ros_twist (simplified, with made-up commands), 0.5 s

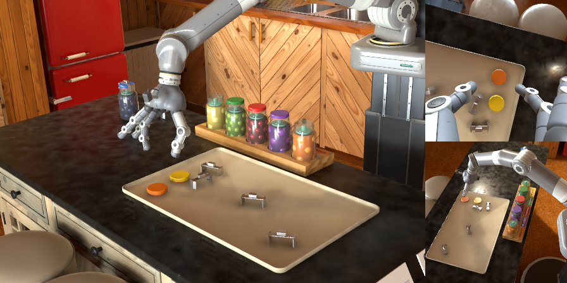R 755 -390 142, 33 1 -94, -1 -100 -1, 81, tips 0 -53 176, 30 125 157, 0 51 178, -30 125 157. Base. Camera 1980 683 816, -75 -55 -38, -57 82 -5

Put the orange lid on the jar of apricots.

twist: {linear: {x: 0.041, y: -0.021, z: -0.123}, angular: {x: -0.01, y: 0.00, z: -0.05}}
gripper: {position: 0.082}
thumb: {thumb_x: 0.000, thumb_y: 0.000, thumb_z: 0.000}
index: {index_x: 0.000, index_y: 0.000, index_z: 0.000}
middle: {middle_x: 0.000, middle_y: 0.000, middle_z: 0.000}
ring: {ring_x: 0.000, ring_y: 0.000, ring_z: 0.000}
cmd_vel: {linear: {x: 0.000, y: 0.000}, angular: {z: 0.000}}
